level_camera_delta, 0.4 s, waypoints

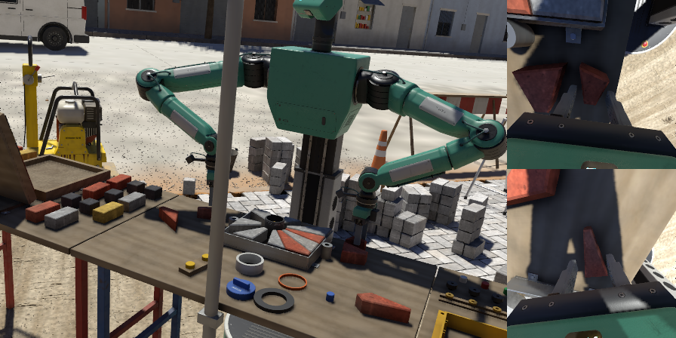R -87 675 1746, 0 100 -1, -4 1 100, 49. L 427 703 1581, 0 100 -1, 52 1 86, 50. Base. Camera 748, 3 30 95, 100 -9 0

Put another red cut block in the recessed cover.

R500500500 L500501501500501500476 B500500500
